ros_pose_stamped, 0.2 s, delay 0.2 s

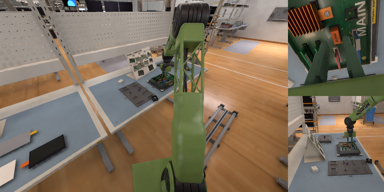R 888 -181 74, 0 0 -100, -86 -52 0, 27. Base. Camera 22 181 618, 74 -12 -66, -16 -99 0
pose: {position: {x: 0.8882, y: -0.1814, z: 0.0742}, orientation: {x: -0.871, y: 0.491, z: -0.001, w: 0.001}}
gripper: {position: 0.0267}
base: {forward: 0.0000, left: 0.0000, turn_left: 0.000}

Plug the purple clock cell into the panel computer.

pose: {position: {x: 0.8550, y: -0.0835, z: 0.0936}, orientation: {x: -0.922, y: 0.387, z: -0.001, w: 0.001}}
base: {forward: 0.0000, left: 0.0002, turn_left: 0.000}
